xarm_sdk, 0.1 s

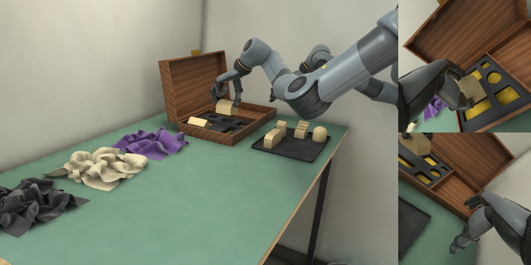R 498 -224 877, 0 0 -100, 100 0 0, 96, tips 17 -13 122, 29 106 124, 6 107 125, -18 107 121. L 634 37 903, -2 0 -100, -100 -1 2, 55, tips 17 -11 123, 27 -83 125, 6 -83 124, -14 -42 56. Base. Camera 73 1123 1224, 50 -80 -34, -84 -54 4
right.set_servo_cartesian([497.8, -223.7, 877.2, -180.0, 0.1, 90.0])
right.set_gripper_position(850)
right.move_thumb(16.8, -12.7, 121.9)
right.move_index(29.1, 105.9, 123.5)
right.move_middle(5.6, 107.0, 124.6)
right.move_ring(-18.0, 106.8, 121.1)
left.set_servo_cartesian([634.4, 36.6, 903.1, 179.1, -0.2, -89.3])
left.set_gripper_position(486)
left.move_thumb(16.8, -11.4, 123.4)
left.move_index(26.8, -82.7, 124.6)
left.move_middle(5.6, -83.0, 124.3)
left.move_ring(-13.5, -42.4, 56.3)
base.move(0.0, 0.0, 0.0)

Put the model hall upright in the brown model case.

right.set_servo_cartesian([497.7, -223.6, 877.1, -180.0, 0.0, 90.0])
left.set_servo_cartesian([675.6, 32.3, 899.7, 179.6, -0.2, -89.2])
left.set_gripper_position(356)
left.move_thumb(18.5, -28.3, 121.4)
left.move_index(25.9, -73.7, 123.8)
left.move_middle(5.6, -75.1, 122.7)
left.move_ring(-13.4, -42.4, 56.2)
